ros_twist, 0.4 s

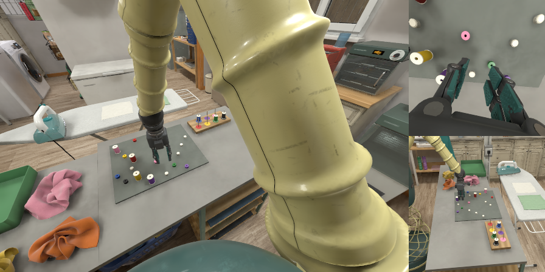R 632 -22 106, 1 -1 -100, -6 -100 1, 41. Base. Camera 129 -32 626, 71 -28 -65, -37 -93 0

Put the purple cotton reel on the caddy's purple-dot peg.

twist: {linear: {x: -0.098, y: 0.159, z: -0.016}, angular: {x: 0.00, y: 0.00, z: 0.00}}
gripper: {position: 0.041}
cmd_vel: {linear: {x: 0.000, y: 0.000}, angular: {z: 0.000}}
